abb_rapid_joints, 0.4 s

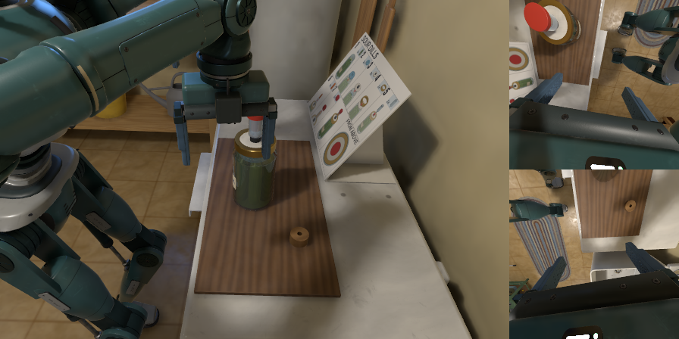R joints 121 44 -101 100 -67 97 134, 440 -196 293, 0 -1 -100, 98 20 0, 110. L joints 114 31 -84 108 -64 101 -12, 366 87 314, 0 1 -100, -100 5 0, 110. Torso joints 417. Base. Camera 483 -623 608, 0 78 -63, 100 3 4
T_ROB_R: MoveAbsJ [120.5,43.9,-101.0,100.3,-67.1,96.7,134.4], vmax, fine, tool0;
T_ROB_R: g_MoveTo 110.0;
T_ROB_L: MoveAbsJ [114.3,31.1,-83.6,107.9,-64.0,101.2,-12.5], vmax, fine, tool0;
T_ROB_L: g_MoveTo 109.8;
Set_torso [416.7];
Set_base [0.0,0.0,0.0];

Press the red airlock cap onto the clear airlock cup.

Stop;
